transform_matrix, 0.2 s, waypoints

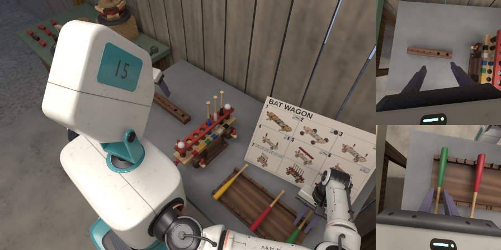R 415 -422 35, -26 0 -97, 1 100 0, 30. L 424 332 242, 33 8 -94, 25 -97 0, 80. Base. Camera -34 -402 987, 41 50 -76, 71 -70 -9
right matrix: -0.967 0.010 -0.256 0.415 0.010 1.000 0.000 -0.422 0.256 -0.003 -0.967 0.035; gripper: 0.030
left matrix: 0.911 0.248 0.328 0.424 0.234 -0.969 0.084 0.332 0.339 0.000 -0.941 0.242; gripper: 0.080
base: 0.000 0.000 0.000

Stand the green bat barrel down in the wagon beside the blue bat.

right matrix: -0.968 0.010 -0.250 0.416 0.010 1.000 0.003 -0.422 0.250 0.000 -0.968 0.035; gripper: 0.000
left matrix: 0.912 0.248 0.328 0.424 0.234 -0.969 0.084 0.332 0.338 0.000 -0.941 0.241
